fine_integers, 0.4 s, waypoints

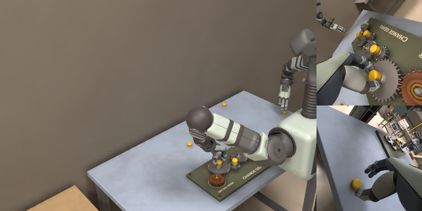R 439 -442 47, 0 0 -100, -44 90 0, 40, tips 13 13 105, 20 66 106, 5 65 105, -9 33 56. L 351 170 63, 0 0 -100, -3 100 0, 23, tips 13 -21 104, 20 -56 105, 5 -57 105, -8 -34 55. Base. Camera -586 1197 1209, 68 -52 -52, -63 -77 -6
43923,-44167,4672,7072,-30557,4,3985,1279,1298,10462,2009,6559,10574,488,6526,10534,-855,3338,5579,35143,16964,6338,-540,31386,-7,2259,1290,-2130,10428,2002,-5642,10545,527,-5655,10539,-827,-3420,5543,0,0,0

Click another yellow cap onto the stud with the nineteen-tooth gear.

43930,-44174,4656,7073,-30557,1,3987,1245,1324,10400,2012,6553,10577,484,6609,10505,-856,3331,5580,35152,16998,6291,-547,31388,-2,266,1439,-4160,9803,1825,-4455,10228,482,-4518,10121,-827,-3420,5243,8,2,1
